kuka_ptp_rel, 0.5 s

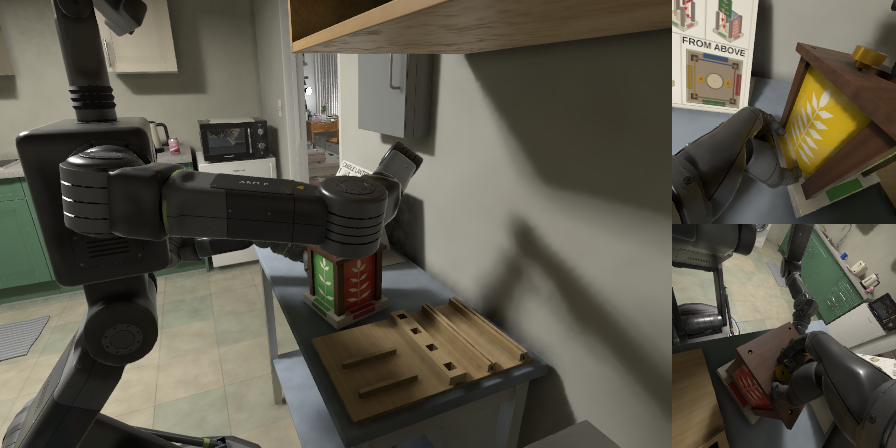R joints 82 26 -80 74 117 -86 -78, 466 -66 192, 0 0 -100, -57 82 0, 30, tips 15 24 124, 24 69 125, 6 69 125, -10 40 66, -21 40 59. L joints 5 21 -25 109 28 -43 56, 448 50 38, 13 -75 -64, -99 -17 -1, 38, tips 17 -10 124, 16 -83 126, 6 -44 73, -10 -40 65, -21 -39 58. Torso joints 331. Base. Camera 94 -794 540, 38 86 -35, 91 -42 -2

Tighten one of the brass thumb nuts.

R: PTP_REL {A1 0.92, A2 -5.22, A3 -0.82, A4 -6.99, A5 0.09, A6 -9.42, A7 -13.80}
R: GRIP(14.2)
R: SET_thumb({thumb_x 0.7, thumb_y 9.7, thumb_z -1.8})
R: SET_index({index_x -1.0, index_y -4.1, index_z -0.5})
R: SET_middle({middle_x 0.0, middle_y -5.5, middle_z -1.5})
R: SET_ring({ring_x 0.0, ring_y 0.0, ring_z -2.0})
R: SET_little({little_x 0.7, little_y -0.1, little_z -1.0})
L: PTP_REL {A1 -0.01, A2 -0.06, A3 -0.02, A4 0.01, A5 -0.10, A6 -0.03, A7 0.02}
L: GRIP(40.0)
